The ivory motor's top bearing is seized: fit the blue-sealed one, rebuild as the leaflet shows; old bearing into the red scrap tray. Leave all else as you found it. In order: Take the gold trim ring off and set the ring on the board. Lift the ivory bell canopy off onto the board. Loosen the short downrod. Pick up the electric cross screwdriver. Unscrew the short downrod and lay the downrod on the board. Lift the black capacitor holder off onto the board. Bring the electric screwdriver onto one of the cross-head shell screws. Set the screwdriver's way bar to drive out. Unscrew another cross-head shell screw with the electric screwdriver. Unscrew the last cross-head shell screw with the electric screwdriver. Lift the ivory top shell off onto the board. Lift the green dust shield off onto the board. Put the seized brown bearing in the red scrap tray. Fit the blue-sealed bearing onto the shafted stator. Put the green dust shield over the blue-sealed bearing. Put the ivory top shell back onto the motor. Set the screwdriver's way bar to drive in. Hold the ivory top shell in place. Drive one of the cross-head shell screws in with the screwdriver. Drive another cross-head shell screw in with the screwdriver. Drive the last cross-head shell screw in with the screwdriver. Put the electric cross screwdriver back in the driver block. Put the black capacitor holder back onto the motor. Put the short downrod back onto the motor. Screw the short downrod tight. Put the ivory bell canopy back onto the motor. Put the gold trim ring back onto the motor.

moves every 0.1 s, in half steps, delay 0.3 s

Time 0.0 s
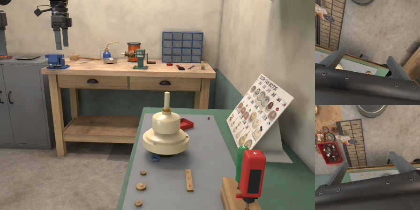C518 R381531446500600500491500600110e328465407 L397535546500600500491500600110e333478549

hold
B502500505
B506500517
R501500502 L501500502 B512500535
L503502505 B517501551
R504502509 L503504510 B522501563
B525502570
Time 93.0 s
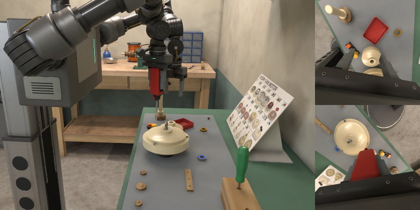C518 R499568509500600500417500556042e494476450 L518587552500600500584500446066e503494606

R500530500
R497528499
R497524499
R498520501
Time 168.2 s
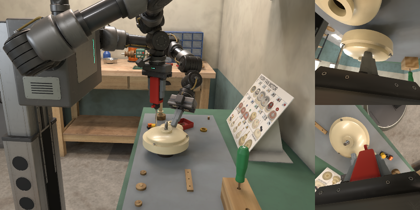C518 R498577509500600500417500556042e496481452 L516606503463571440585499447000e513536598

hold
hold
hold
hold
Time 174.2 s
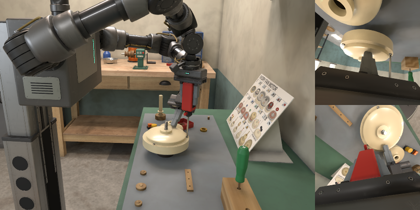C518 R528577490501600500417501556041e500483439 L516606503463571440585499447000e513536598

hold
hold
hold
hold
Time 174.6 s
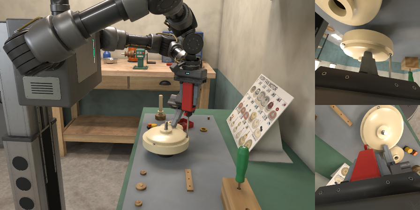C518 R529577490501600500417501555042e500483439 L516606503463571440585499447000e513536598

hold
hold
R502502499 L504496503
R502486499 L507484510
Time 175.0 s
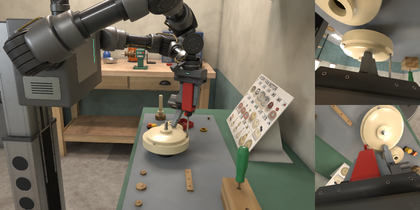C518 R529577490501600500416501555042e500483439 L516606503463571440585499447000e513536598

R502454495500504500500 L512472514
R501422488500506500500e475448490 L508468516e498470514
R495428469500510500500e475452472 L497478517504496500500
R496458444500518500500e485472452 L490490516508492498510
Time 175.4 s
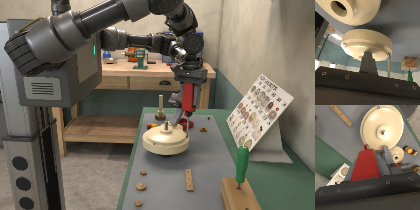C518 R529577489500600500417500556042e499483439 L517604504462571440585500447000e512535598

R501486417500526500500e493490428 L487504522515486499508
R505498399500532500500e493496414 L486506530520480499510
R503504391500534500500e490502409 L480506535523476497500
R499500386500534500500e485502407 L474506542525474496509
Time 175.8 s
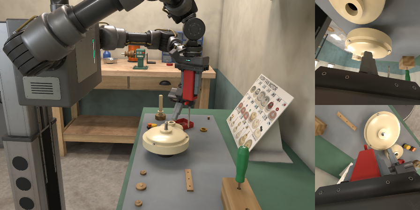C518 R529564481501600500423501564042e495475433 L516600508465573441587501450000e512530601

R499498386500536500500e479504410 L471504544525474496500
R500500384498536501500e476506412 L473506545525474496504
R502504385498536501500e474508417 L474506542525474496500
R502504385500536500500e470508419 L475506544526474498505
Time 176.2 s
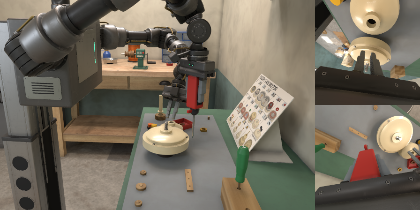C518 R530565459501600500440500580042e493475414 L512602515476583449594507466015e509527607

R503502386500536500500e468510422 L473504545526474498500
R501500386500536500500e466512428 L471504546526474498504
R502500387500536500500e465512435 L471506546528476497500
R504502388500536500500e466512441 L473506545528476497505
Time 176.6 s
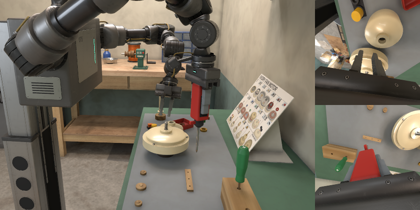C518 R530566432501600500466500594042e486477392 L506603525488592463599509489024e507522610

R517504391498534501500e476516456 L475504544525474496500
R532508394498530501500e491518473 L473504545525474496507
R554512408500524500500e513522498 L472508547526474498500
R576514424499516498500e534524523 L473512545526474498500e517474458
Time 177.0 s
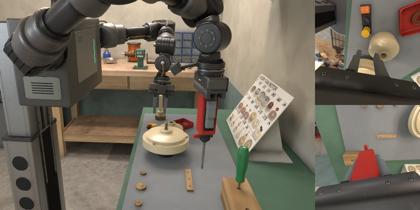C518 R531566412500600500488500599042e480479382 L501604533494597477600507506033e508519608

R587516445e553530547 L477526539521478498500e520480454
R587514463497502499500e560532562 L482536531517484498500e517500458
R568512479e551530557 L488540520511490499500
R546506490e534524541 L494534510
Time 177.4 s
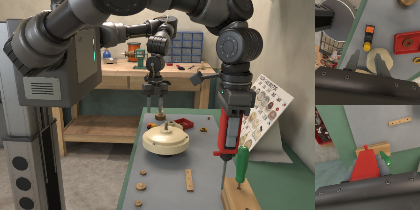C518 R543569394500600501504499600042e482484380 L496606542499600493597502525040e511514602

R521500498e517516521 L497520504
Re505506506
hold
hold
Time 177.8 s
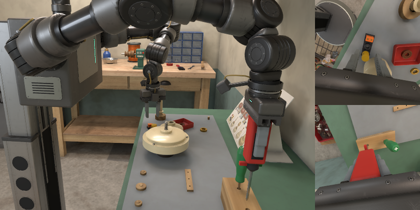C518 R556572389500600500504500600042e493491392 L494613546500600500595500531040e513517597

R501498502 L500508500
L502518499
L502536499
L500550500
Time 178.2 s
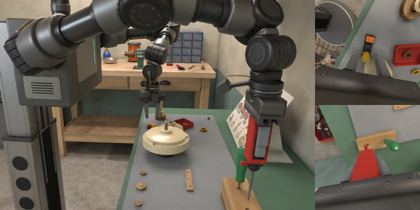C518 R555572389500600500504500600042e493491391 L494613546500600500595500531040e513518597

L498554501
L500550500
L500536500500498500500
L498524501
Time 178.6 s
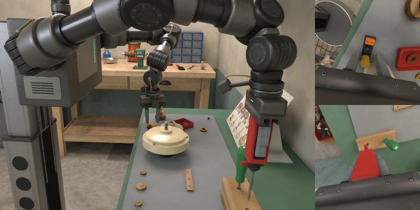C518 R556572389500600500504500600042e493491392 L494622546500600500595500531040e514524596

hold
hold
hold
L500500500500500500471
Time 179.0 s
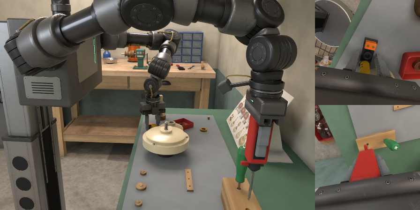C518 R556572389500600500504500600042e493491392 L494629546500600500595500532040e514531596

hold
hold
hold
hold
hold
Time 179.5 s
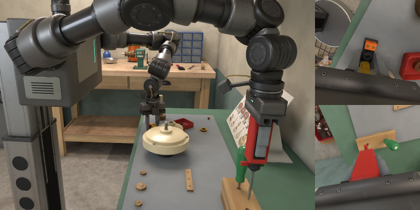C518 R556572389500600500504500600042e493491392 L494629546500600500595500532022e514532596

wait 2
R500510500 L500488500
R500522500 L498472501
R500528500 L500446500
R499528498 L498424501e500428500
